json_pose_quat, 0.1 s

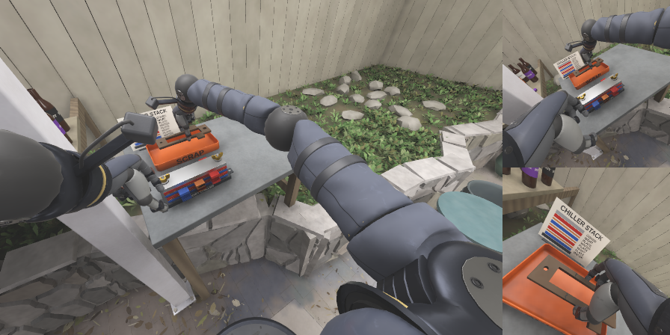R 775 -69 80, 0 3 -100, 99 16 1, 35, tips 15 12 124, 15 80 125, 6 45 63, -10 42 56, -22 42 51. L 397 26 185, 0 -29 -96, -100 -1 0, 21, tips 15 -22 124, 15 -72 125, 6 -44 74, -10 -40 66, -21 -39 59. Base. Camera 125 -36 466, 66 -32 -69, -43 -90 0
{"right": {"position": [0.775, -0.069, 0.080], "rotation": [0.010, -0.647, -0.762, -0.013], "gripper": 0.035, "thumb": [0.015, 0.012, 0.124], "index": [0.015, 0.080, 0.125], "middle": [0.006, 0.045, 0.063], "ring": [-0.010, 0.042, 0.056], "little": [-0.022, 0.042, 0.051]}, "left": {"position": [0.397, 0.026, 0.185], "rotation": [0.103, 0.703, -0.696, 0.105], "gripper": 0.021, "thumb": [0.015, -0.022, 0.124], "index": [0.015, -0.072, 0.125], "middle": [0.006, -0.044, 0.074], "ring": [-0.010, -0.040, 0.066], "little": [-0.021, -0.039, 0.059]}, "base": [0.000, 0.000, 0.000]}

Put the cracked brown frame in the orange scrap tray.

{"right": {"position": [0.775, -0.067, 0.058], "rotation": [0.011, -0.649, -0.760, -0.012], "gripper": 0.020, "thumb": [0.015, 0.023, 0.123], "index": [0.016, 0.069, 0.124], "little": [-0.022, 0.042, 0.050]}, "left": {"middle": [0.006, -0.043, 0.075], "little": [-0.021, -0.039, 0.060]}}
